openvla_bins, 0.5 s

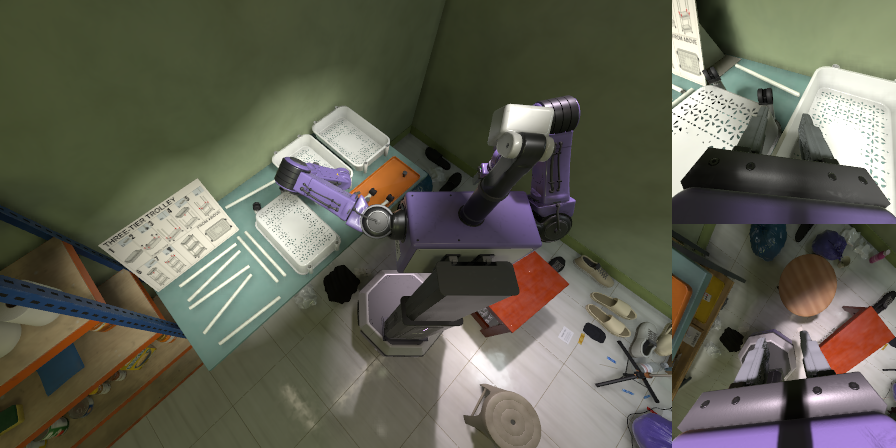R 623 -184 1290, 2 27 96, 100 0 -3, 44. L -149 -192 1340, -81 -5 58, 44 -72 54, 44. Base. Camera 1259, -2 -44 -90

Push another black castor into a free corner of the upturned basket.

128 128 128 128 128 128 120 177 115 137 74 160 160 121 128 128 128
